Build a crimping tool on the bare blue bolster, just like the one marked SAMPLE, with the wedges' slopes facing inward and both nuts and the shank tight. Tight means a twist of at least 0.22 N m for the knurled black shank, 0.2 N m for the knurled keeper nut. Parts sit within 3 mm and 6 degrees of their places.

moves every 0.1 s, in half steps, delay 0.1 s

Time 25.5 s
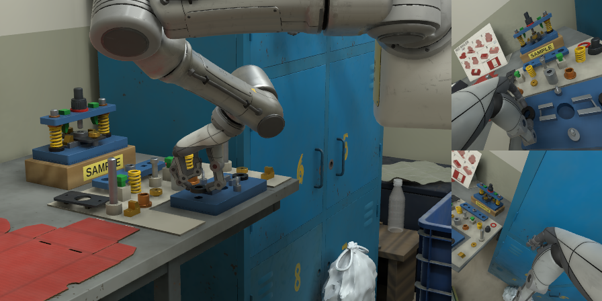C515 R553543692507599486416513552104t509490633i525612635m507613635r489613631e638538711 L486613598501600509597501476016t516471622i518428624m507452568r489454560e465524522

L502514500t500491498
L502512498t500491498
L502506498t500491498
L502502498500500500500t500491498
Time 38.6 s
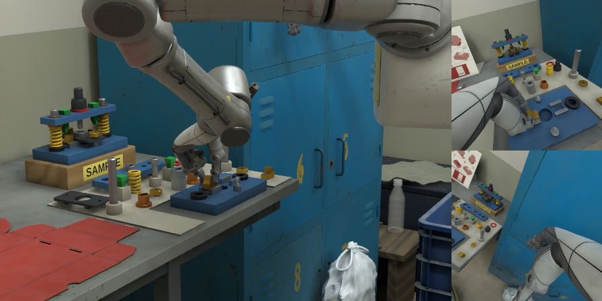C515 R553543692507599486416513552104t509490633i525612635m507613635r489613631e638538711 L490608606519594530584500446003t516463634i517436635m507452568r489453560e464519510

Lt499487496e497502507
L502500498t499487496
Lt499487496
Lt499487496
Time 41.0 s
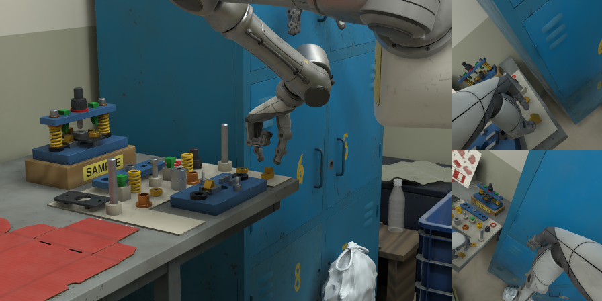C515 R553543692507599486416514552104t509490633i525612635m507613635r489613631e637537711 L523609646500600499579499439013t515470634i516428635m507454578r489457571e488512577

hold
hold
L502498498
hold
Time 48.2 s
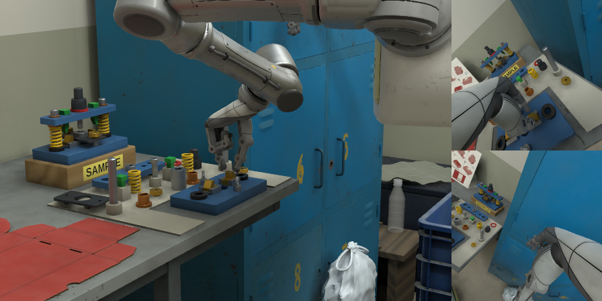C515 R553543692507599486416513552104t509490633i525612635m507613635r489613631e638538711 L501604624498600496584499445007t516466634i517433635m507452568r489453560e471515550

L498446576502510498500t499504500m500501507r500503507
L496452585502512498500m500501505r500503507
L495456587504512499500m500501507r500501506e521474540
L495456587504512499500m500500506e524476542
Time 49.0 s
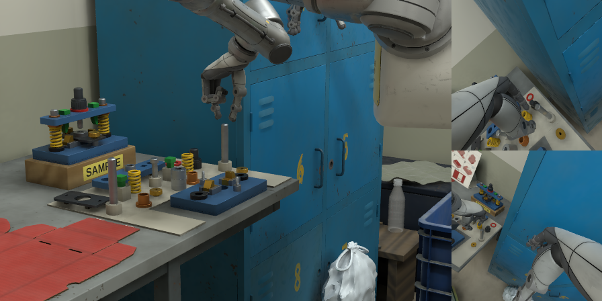C515 R553543692507599486416513552104t509490633i525612635m507613635r489613631e637537711 L499586659500600498573499432014t515470634i516428635m506453579r489456571e481506566

L501514512504502501500
L500504502
hold
hold
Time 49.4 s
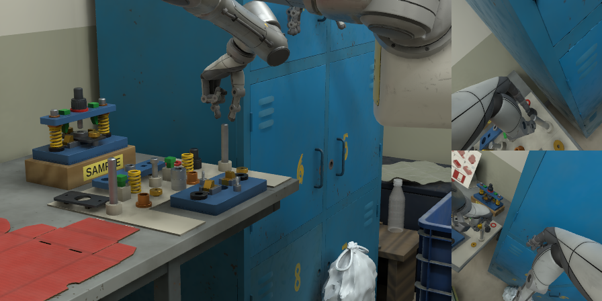C515 R553543692507599486416513552104t509490633i525612635m507613635r489613631e637537711 L499588662500600500573500431014t515470634i516428635m507453580r489457571e481508567

hold
hold
hold
L502516498
L500534498
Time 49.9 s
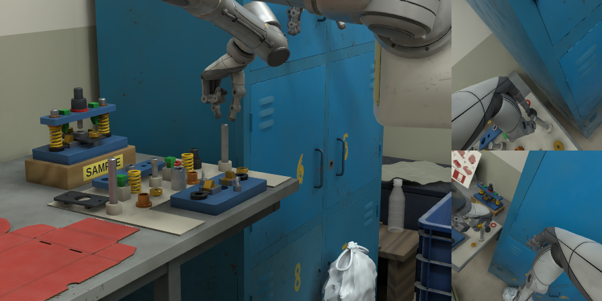C515 R553543692507599486416513552104t509490633i525612635m507613635r489613631e637537711 L499588662500600500573500431014t515470634i516428635m507453580r489457571e481508567

L500538498
L501530496
L501516496
L502504498
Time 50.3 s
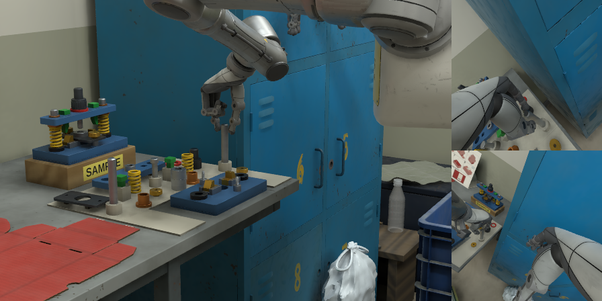C515 R553543692507599486416513552104t509490633i525612635m507613635r489613631e637537711 L499596662500600500573500431014t515470634i516428635m507453580r489457571e481515568

hold
hold
Lt500497501i500503501
hold
Lt500496500i500505500
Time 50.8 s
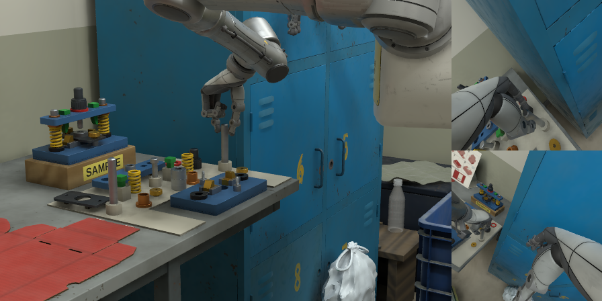C515 R553543692507599486416513552104t509490633i525612635m507613635r489613631e637537711 L499596662500600500573500431012t515469634i516429636m507453580r489457571e481515568

Lt501495500i501507500
Lt501495500i501507500
Lt501496500i501506500
Lt500498499i500504499
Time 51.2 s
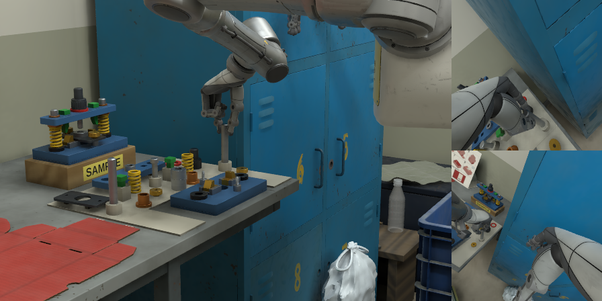C515 R553543692507599486416513552104t509490633i525612635m507613635r489613631e637537711 L499596662500600500573500431004t516465635i517435636m507453580r489457571e481515568

Lt500492498i501509497m500500499r500500499
Lt501487496i502513495m500500496r500500497
L502496498t501484495i502514495
L502490498t502484495i503515495m500500497r500500497
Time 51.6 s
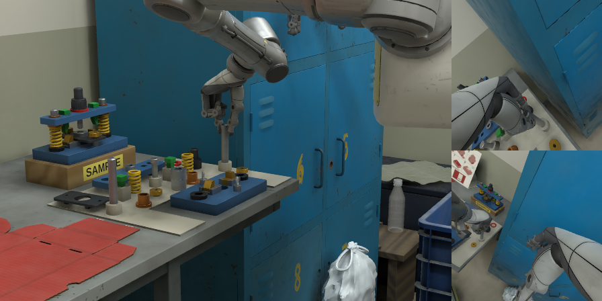C515 R553543692507599486416513552104t509490633i525612635m507613635r489613631e637537711 L499596662500600500573500431003t516464634i517438636m507453577r489456569e481515568

L502480498t502484495m500500497r500500497e503482503
L503462495t501484495m500500497r500500497
L504448489t502484495m500500497r500500497
L509446465t501484495m500500497r500499497
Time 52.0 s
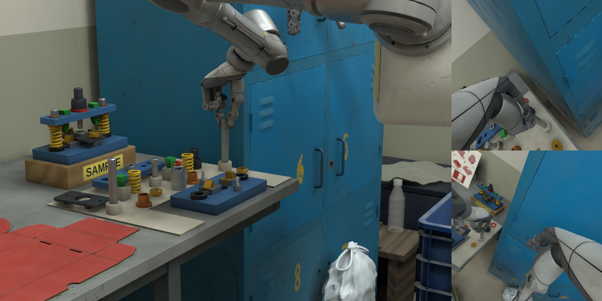C515 R553543692507599486416514552104t509490633i525612635m507613635r489613631e638537711 L499591662500600500573500431003t516464634i518437636m507453573r489456565e481511568

L517456437t501485495m500500497r500499497
L522476415t502485495m500500497r500499497e474474448
L523496403e476482448
L525506402t502485495m500499498r500499499
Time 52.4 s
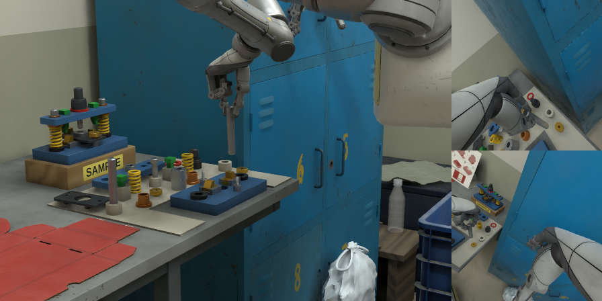C515 R553543692507599486416513552104t509490633i525612635m507613635r489613631e638537711 L503584648500600501573501431002t516463634i518437636m507453570r489455561e476505559

L523508409
L517514431t502485495r500498499
L513520456
L508516480
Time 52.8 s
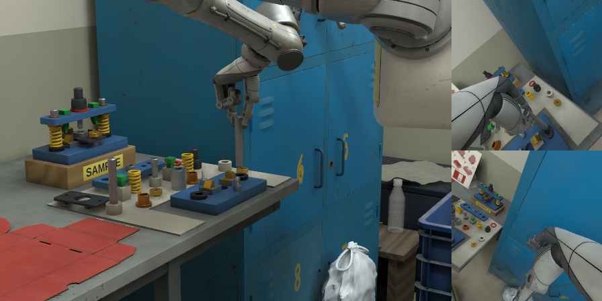C515 R553543692507599486416513552104t509490633i525612635m507613635r489613631e637538711 L506586631499600501573501431003t516463634i518437636m507452568r489453560e472505548

hold
L502498498
hold
hold
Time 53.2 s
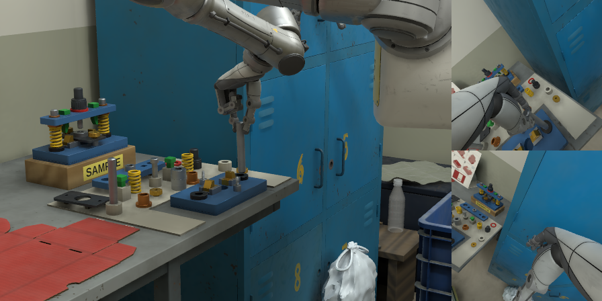C515 R553543692507599486416513552104t509490633i525612635m507613635r489613631e637538711 L507588630500600500573500431003t516463634i518437636m507452568r489453560e471507548

hold
hold
L501506496503500503500
L503514495504500507500
L503514495e502508510
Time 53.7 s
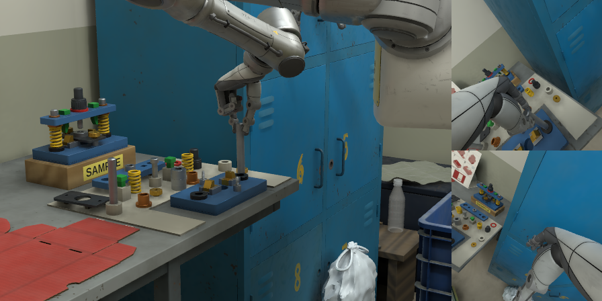C515 R553543692507599486416513552104t509490633i525612635m507613635r489613631e637538711 L507589630498600501573502431003t516463634i518437636m507452568r489453560e471508548

L502512498
L500510498
L502510498
hold
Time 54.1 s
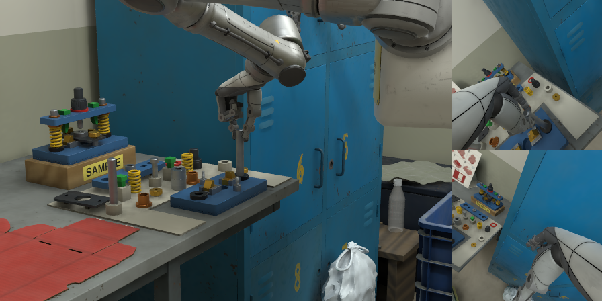C515 R553543692507599486416513552104t509490633i525612635m507613635r489613631e638538711 L507593630497600502572504431003t516463634i518437636m507452568r489453560e471510549

hold
hold
L502510498
L502520498
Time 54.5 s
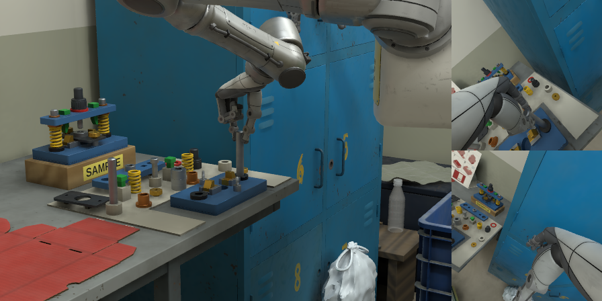C515 R553543692507599486416513552104t509490633i525612635m507613635r489613631e637538711 L507594630497600502573504431003t516463634i518437636m507452568r489453560e471511549

L502514498
hold
hold
L502498498
L502500498t503489497i501512496
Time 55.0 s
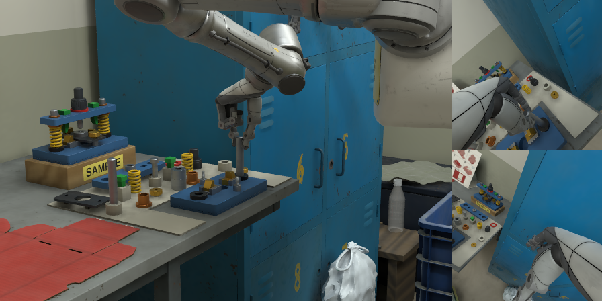C515 R553543692507599486416513552104t509490633i525612635m507613635r489613631e637538711 L507596630497600502573504431003t516463634i518437636m507452568r489453560e471513549

Lt501496499i500504499
L502500498t500501500i500499500
hold
Lt500501500i500499500
hold
L502494498t500503500i500497500
L497472495t499507500i499492499m500500502r500502503
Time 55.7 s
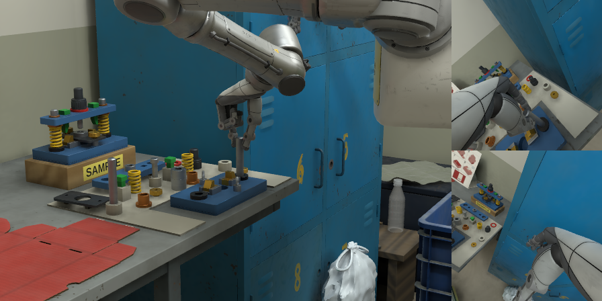C515 R553543692507599486416513552104t509490633i525612635m507613635r489613631e637538711 L507596630497600502572504431006t516465634i518435636m507452568r489453560e471514549

L487450487t500501500i499498499r500502505e495458479
L458446468t500502500i499498500m500501507r500503507e486448446
L427458449t499502500i499498500m500501504r500501506e479454413
L405476433500500498500m500502505r500501505e477470388
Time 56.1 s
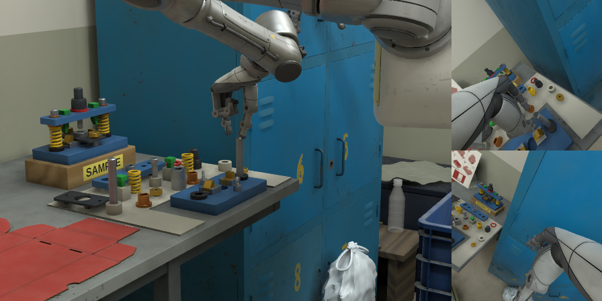C515 R553543692507599486416513552104t509490633i525612635m507613635r489613631e637538711 L502588627497600502573504431011t515469634i517430636m507452571r489456565e469506543

L396494427t500501500m500501504r500500504e482486383
L393500425500500498500e491492385
L393502425m499500502r500500501e498490392
L394500427500500498500m499499502
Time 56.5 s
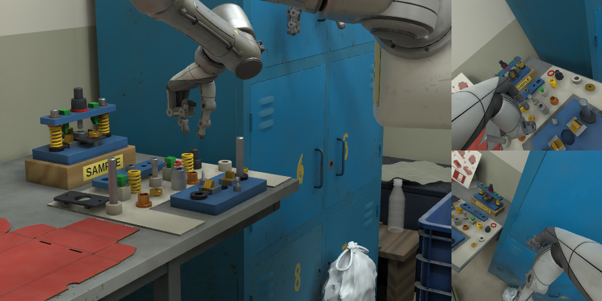C515 R553543692507599486416513552104t509490633i525612635m507613635r489613631e637538711 L480586612498600501572502431014t515471634i516428636m507454577r489456571e465502518

L393500425498500498500
L398502428m500499502
L408502434500500498500
L429506448e510494461
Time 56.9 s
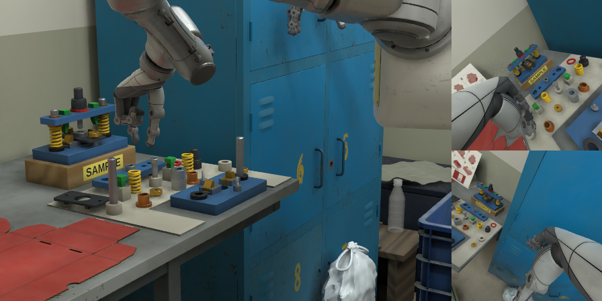C515 R553543692507599486416513552104t509490633i525612635m507613635r489613631e638538711 L457586597499600500572501431015t515471634i516427636m507453579r489456571e467500498

L453508465
L478504482
hold
hold
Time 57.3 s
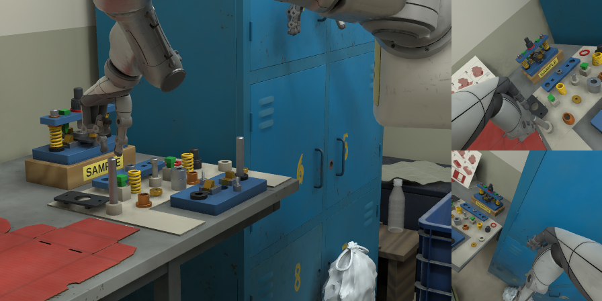C515 R553543692507599486416513552104t509490633i525612635m507613635r489613631e638538711 L446588590500600500572500431015t515471634i516427636m507453580r489456571e469499491

hold
hold
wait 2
L502516498
L503534497
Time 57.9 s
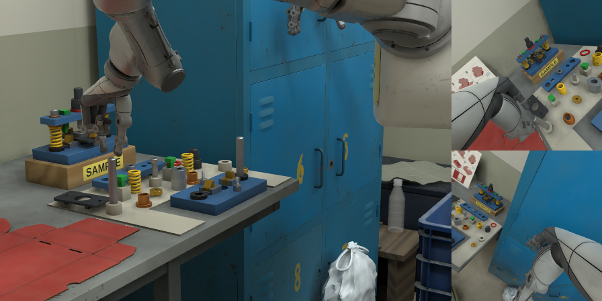C515 R553543692507599486416513552104t509490633i525612635m507613635r489613631e638538711 L446588590500600500572500431015t515471634i516427636m507453580r489456571e469499491

L503538497
L502530498
L502516498
hold
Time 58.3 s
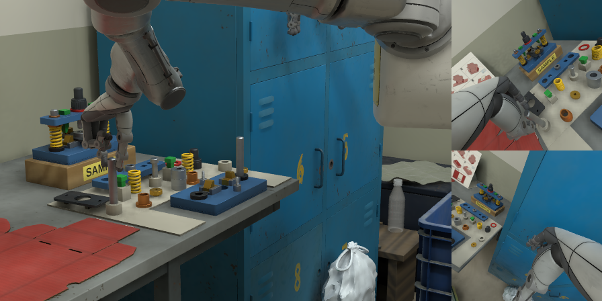C515 R553543692507599486416513552104t509490633i525612635m507613635r489613631e638538711 L446596590500600500572500431015t515471634i516427636m507453580r489456571e467507491

hold
Lt500498500i500503500
Lt501495500i500506500
Lt501495500i500506500
Lt501495500i501506500
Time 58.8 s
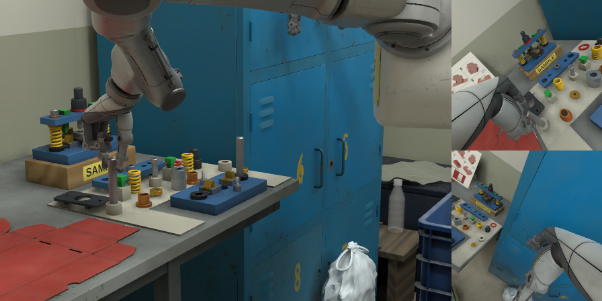C515 R553543692507599486416513552104t509490633i525612635m507613635r489613631e638538711 L446596590500600500572500431011t515469634i516430636m507453580r489456571e467507491

Lt501496500i501506500
Lt501496500i501506500
Lt500498499i500504499
Lt501493498i501508497m500500498r500500499
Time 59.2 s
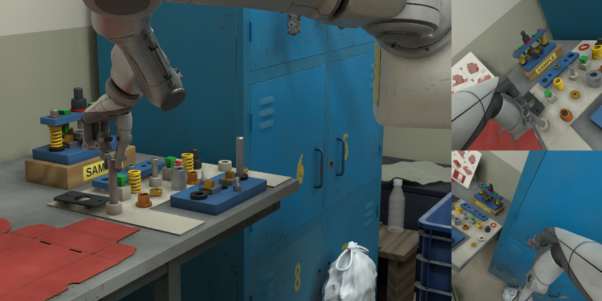C515 R553543692507599486416513552104t509490633i525612635m507613635r489613631e638538711 L446596590500600500572500431004t516465635i517436637m507453580r489456571e467507491

Lt501487496i502513495m500500496r500500497
Lt501485495i502514495
Lt501484495i502514495m500500497r500500497
L502490498t501485495m500500497r500500497
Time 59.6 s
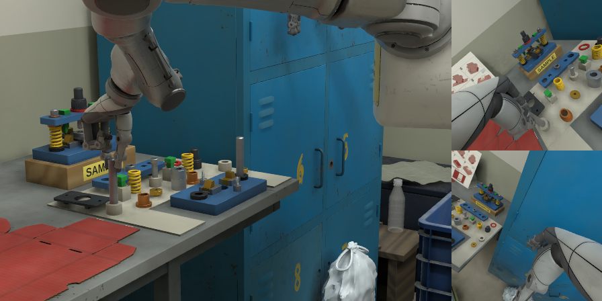C515 R553543692507599486416513552104t509490633i525612635m507613635r489613631e638538711 L446596590500600500572500431003t516464634i517437636m507453577r489456569e467507491

L502478498t501485495m500500497r500500497
L508458498t501485495m500500497r500500497e505462505
L519446502t501485496m500500497r500499497
L554456511t501485496m500500497r500499497
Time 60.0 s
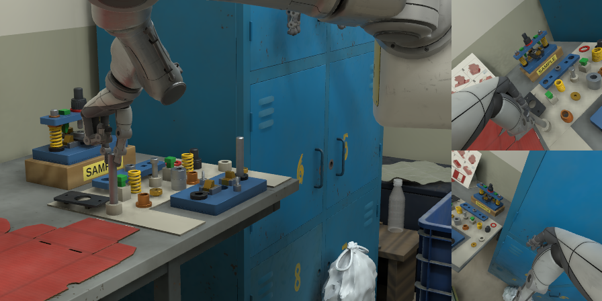C515 R553543692507599486416513552104t509490633i525612635m507613635r489613631e638538711 L446592590500600500572500431003t516464634i517437636m507453573r489456565e468503491

L590478519t501485495m500500497r500499497
L605492522t501485495m500500497e493502532
L610494523t501485495m500499497r500499498e492502545
L608494523t501486495r499498499e489506552
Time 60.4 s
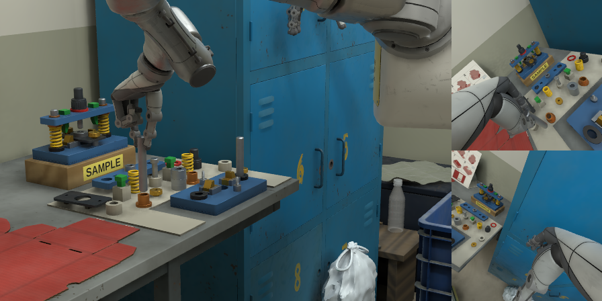C515 R553543692507599486416513552104t509490633i525612635m507613635r489613631e637538711 L465586594499600500572501431003t516464634i517437636m507452569r489455561e467500496

L601496521t501486495e491510559
L577508514t501485495
L549516508t501485496
L525510503t501485496
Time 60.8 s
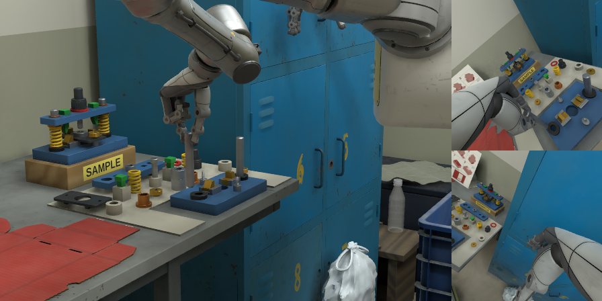C515 R553543692507599486416514552104t509490633i525612635m507613635r489613631e638538711 L483586598499600500572501431003t516464634i517437636m507451568r488453560e466502504

L510502500500500498500t501485495
Lt501485495
Lt501485495
Lt501486496
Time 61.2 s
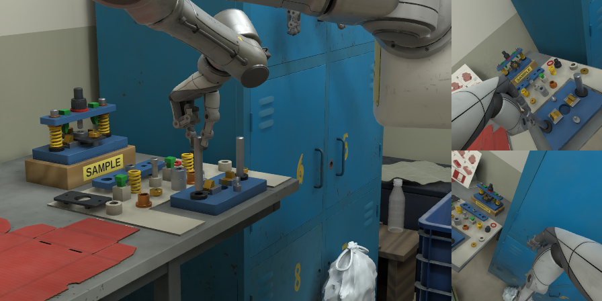C515 R553543692507599486416513552104t509490633i525612635m507613635r489613631e638538711 L486588598500600500572500431003t516464634i517437636m507451568r488453560e465504507

Lt501486496
Lt501486495
Lt501485495
Lt501485495
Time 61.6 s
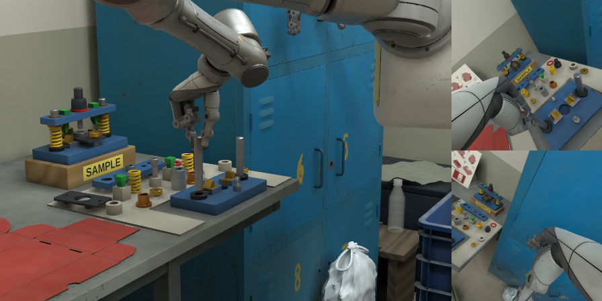C515 R553543692507599486416513552104t509490633i525612635m507613635r489613631e638538711 L486588598500600500572500431003t516464634i517437636m507451568r488453560e465504507

Lt501485495
L502500498t501485495
L502506498t501485495
L500514498t501485496
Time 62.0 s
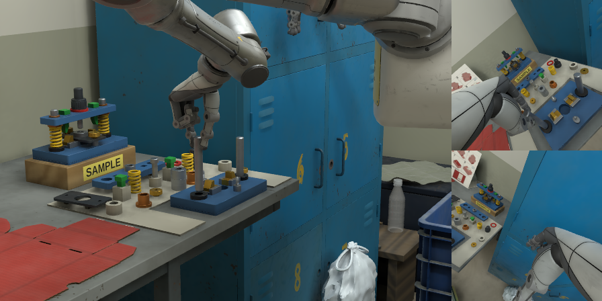C515 R553543692507599486416513552104t509490633i525612635m507613635r489613631e638538711 L486588598500600500572500431003t516464634i517437636m507451568r488453560e465504507

L500514498t501485496
L500512500t501485495
L502510500t501485495
L502508498t501485495
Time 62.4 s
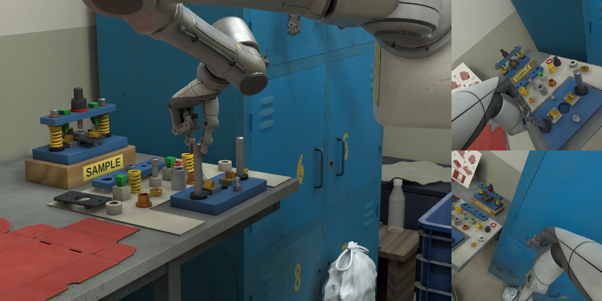C515 R553543692507599486416513552104t509490633i525612635m507613635r489613631e638538711 L485592599500600500572500431003t516464634i517437636m507451568r488453560e465508507

L502504498t500486495
Lt500486495
Lt500485495
Lt500485495
L502498498t500485495
L502510498t500485495
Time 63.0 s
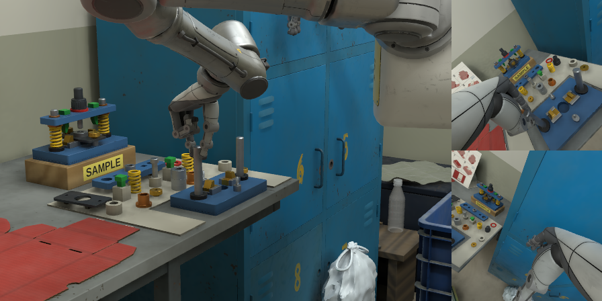C515 R553543692507599486416513552104t509490633i525612635m507613635r489613631e638538711 L486593599500600500572500431003t516464634i517437636m507451568r488453560e465509507

L502520498t500485495e500516508
L502514498t500485495e499508506
Lt500485495
Lt500485495
